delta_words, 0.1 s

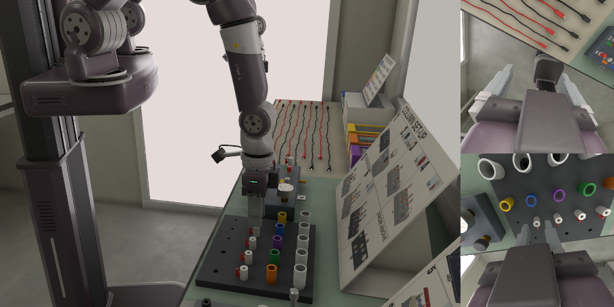R 55 449 726, 1 100 0, -22 0 -98, 32. L 74 313 1265, 0 100 0, 6 0 -100, 94. Base. Camera 1297, 0 38 92, 100 1 0

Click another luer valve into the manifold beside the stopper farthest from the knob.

R down 27 away 1 tipaway 0 L right 0 tipaway 0 B500500500
